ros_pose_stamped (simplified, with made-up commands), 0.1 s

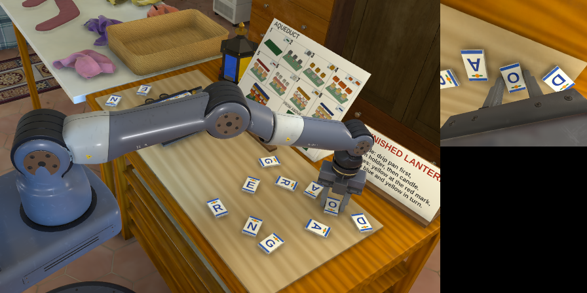R 632 -368 24, -1 0 -100, 46 -89 -1, 41. Base. Camera -189 -713 878, 56 53 -64, 72 -69 6
pose: {position: {x: 0.6324, y: -0.3680, z: 0.0239}, orientation: {x: -0.972, y: -0.235, z: 0.006, w: 0.003}}
gripper: {position: 0.0406}
base: {forward: 0.0000, left: 0.0000, turn_left: 0.000}

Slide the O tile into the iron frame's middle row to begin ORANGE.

pose: {position: {x: 0.6324, y: -0.3680, z: 0.0242}, orientation: {x: -0.972, y: -0.235, z: 0.004, w: 0.000}}
gripper: {position: 0.0006}
base: {forward: 0.0000, left: 0.0001, turn_left: 0.000}
